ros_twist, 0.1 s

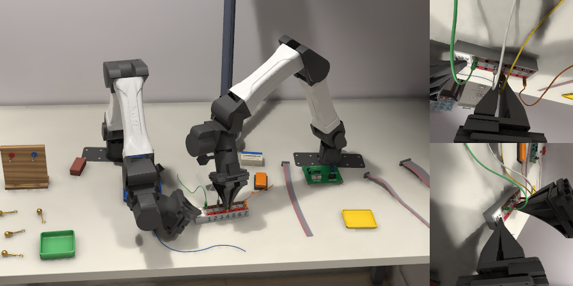R 339 -77 30, -16 83 -53, -11 52 85, 0. L 325 -3 40, 47 17 -86, -34 94 0, 5. Camera 1728 -114 1160, -83 4 -55, 2 100 5

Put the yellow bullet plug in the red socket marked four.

right_twist: {linear: {x: 0.000, y: 0.000, z: 0.000}, angular: {x: 0.00, y: 0.00, z: 0.00}}
right_gripper: {position: 0.000}
left_twist: {linear: {x: 0.000, y: 0.000, z: 0.000}, angular: {x: 0.00, y: 0.00, z: 0.00}}
left_gripper: {position: 0.020}
